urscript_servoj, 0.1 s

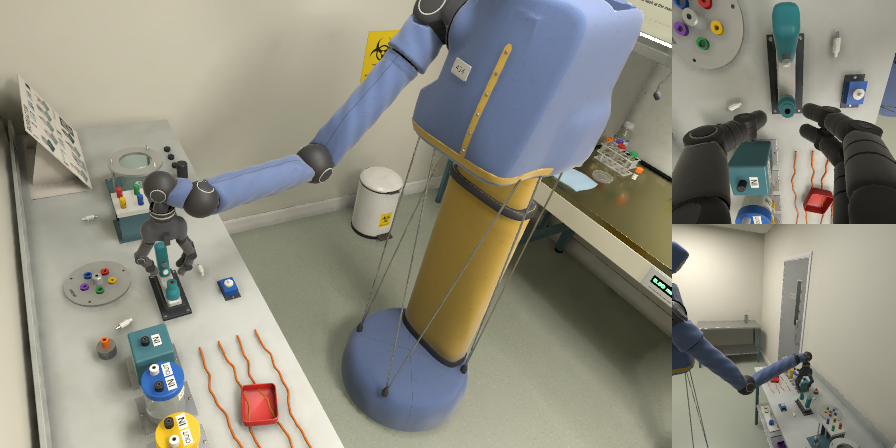R joints 37 4 -18 69 43 -109 164, 931 -205 157, 0 -2 -100, -98 22 -1, 45, tips 0 -34 177, 15 33 178, -15 33 178. Torso joints 927. Base. Camera 1231 767 1137, -52 -58 -62, -81 57 14
servoj([0.6515, 0.0691, -0.3129, 1.2071, 0.7452, -1.9004, 2.8553])
rq_move(180)
set_thumb([0.000, -0.034, 0.177])
set_index([0.015, 0.033, 0.178])
set_middle([-0.015, 0.033, 0.178])
set_torso([0.927])
set_base([0.000, 0.000, 0.0000])

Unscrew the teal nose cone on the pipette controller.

servoj([0.6677, 0.0706, -0.3253, 1.1622, 0.8597, -1.9130, 2.8396])
rq_move(181)
set_middle([-0.015, 0.032, 0.178])
set_base([0.000, 0.000, -0.0004])
